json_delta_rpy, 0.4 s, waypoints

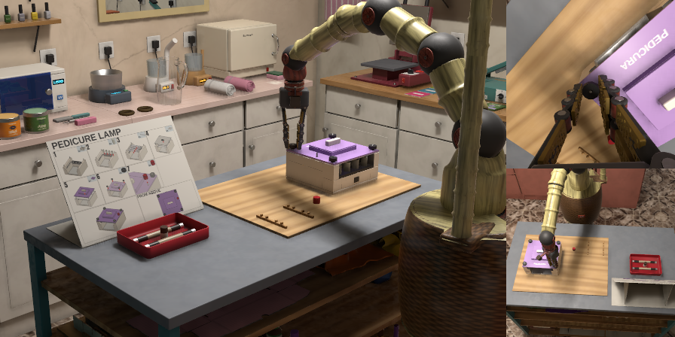R 744 -192 140, 1 0 -100, -74 -68 0, 25. Base. Camera -692 1731 844, 61 -73 -31, -77 -64 0

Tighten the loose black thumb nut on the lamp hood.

{"arm": {"position": {"x": -0.6, "y": 0.1, "z": 0.0}, "rotation": {"roll": -0.2, "pitch": -0.1, "yaw": -9.5}, "grip": 0.14}, "base": {"forward": 0.0, "left": 0.1, "turn_left": 0.0}}
